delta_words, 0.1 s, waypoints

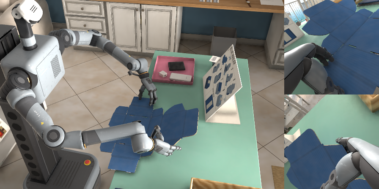R 92 1082 985, 16 32 93, 69 64 -34, 96, tips 17 -11 122, 32 136 105, 6 104 125, -20 130 110. L 3 1184 1372, -20 94 -28, -75 4 65, 70, tips 17 -2 124, 27 -90 125, 6 -89 124, -13 -40 67. Base. Camera 1985, -1 64 77, 100 2 0

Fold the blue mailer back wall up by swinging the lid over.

R right 1 up 4 away 4 tipaway 0t500500500i500501498m500499500r500500500 L left 4 down 16 away 2 tipnear 1 close 19t500482500i499509500m500508500r500500497 B500500500
